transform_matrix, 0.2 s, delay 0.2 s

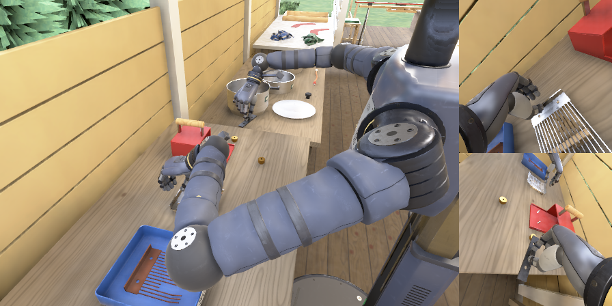R 529 -348 81, 0 0 -100, 20 98 0, 4, tips 15 33 124, 16 59 126, 7 45 63, -10 43 56, -22 42 51. L 567 113 64, 17 0 -99, -99 0 -17, 17, tips 15 -31 125, 21 -63 125, 4 -62 125, -13 -63 122, -27 -65 110. Base. Camera 157 630 628, 35 -74 -57, -91 -42 0
right matrix: -0.980 0.200 -0.002 0.529 0.200 0.980 -0.002 -0.348 0.001 -0.003 -1.000 0.081; gripper: 0.004; thumb: 0.015 0.033 0.124; index: 0.016 0.059 0.126; middle: 0.007 0.045 0.063; ring: -0.010 0.043 0.056; little: -0.022 0.042 0.051
left matrix: 0.002 -0.985 0.172 0.567 -1.000 -0.002 0.001 0.113 -0.001 -0.172 -0.985 0.064; gripper: 0.017; thumb: 0.015 -0.031 0.125; index: 0.021 -0.063 0.125; middle: 0.004 -0.062 0.125; ring: -0.013 -0.063 0.122; little: -0.027 -0.065 0.110
base: 0.000 0.000 0.000

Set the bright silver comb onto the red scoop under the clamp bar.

right matrix: -0.980 0.200 -0.002 0.529 0.200 0.980 -0.002 -0.348 0.001 -0.002 -1.000 0.081; gripper: 0.000; thumb: 0.016 0.046 0.121; index: 0.018 0.048 0.122; middle: 0.006 0.044 0.063; little: -0.021 0.041 0.051
left matrix: 0.001 -0.985 0.173 0.569 -1.000 -0.001 0.001 0.112 -0.001 -0.173 -0.985 0.048
